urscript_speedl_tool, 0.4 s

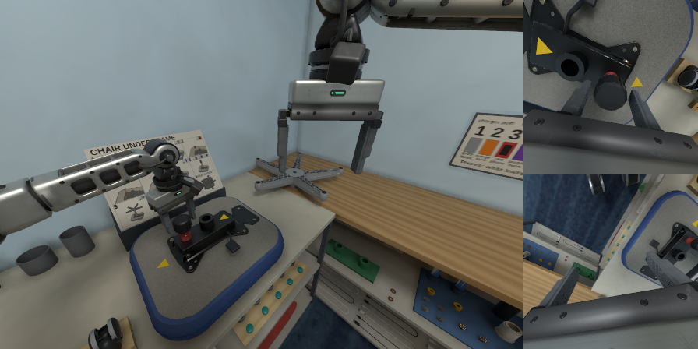R 94 115 261, 0 100 0, -100 0 3, 110. L -231 351 385, 1 100 0, -55 1 -84, 62. Base. Head 2 27. Camera 547, 0 46 89, 100 0 0

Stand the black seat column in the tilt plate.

speedl(in_tool([0.000, 0.000, 0.000, 0.00, 0.00, 0.00]), a=5) # right
rq_move(0) # right
speedl(in_tool([-0.057, 0.060, -0.118, -0.03, -0.16, -0.05]), a=5) # left
rq_move(71) # left
set_base([0.000, 0.000, 0.000])
set_head([0.00, 0.00])
